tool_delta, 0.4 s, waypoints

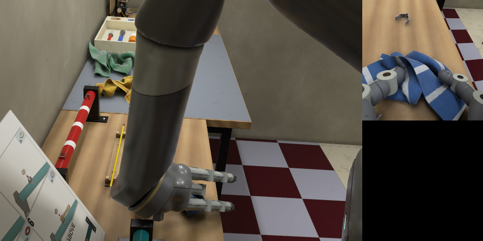R 33 561 709, 21 61 77, 98 -11 -19, 53, tips 0 -41 175, 30 123 159, 0 36 177, -30 123 159. Base. Camera 586, 4 48 87, 100 -9 0

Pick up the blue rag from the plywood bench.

R498501501499499499456t500521497i500487510m500474495r500487510 B500500500
